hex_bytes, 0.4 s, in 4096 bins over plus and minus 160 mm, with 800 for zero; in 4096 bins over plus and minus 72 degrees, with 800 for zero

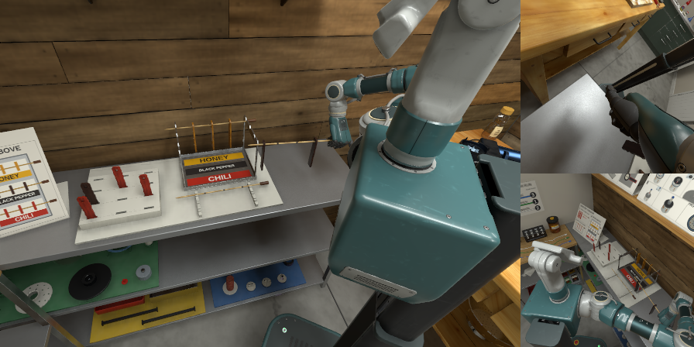R 324 621 853, -16 97 20, 43 25 -87, 0, tips 54 100 78, 23 47 56, 5 45 53, -12 42 47, -29 43 47. Base. Camera 760, 4 67 74, 100 -7 0

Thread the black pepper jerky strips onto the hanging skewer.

8746B084B802800806FFF800800800800800800800800800800800800800800800800800800
